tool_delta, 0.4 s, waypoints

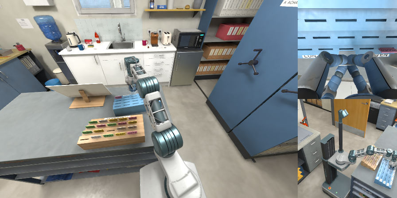R -138 558 691, -5 99 12, -84 -11 53, 3, tips 0 -11 157, 11 0 157, 0 11 157, -11 0 157. Base. Camera 703, 0 70 71, 100 0 0

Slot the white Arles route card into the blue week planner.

R495499515499499500497t500509495i486500492m500484491r514500492 B500500500
